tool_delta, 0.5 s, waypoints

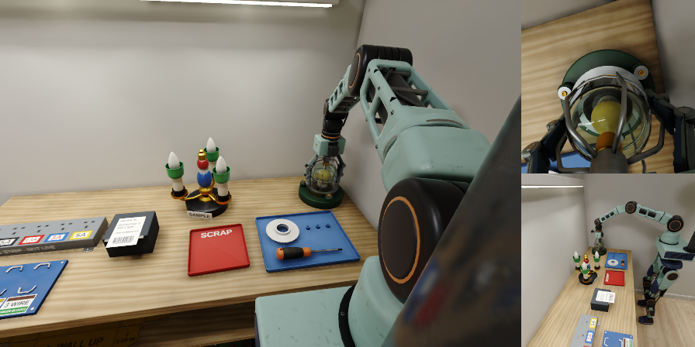R 253 505 808, 1 100 1, 99 -1 16, 109. Base. Camera 580, 1 51 86, 100 -2 0

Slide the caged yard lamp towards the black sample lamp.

R499467500503499500490 B500501501
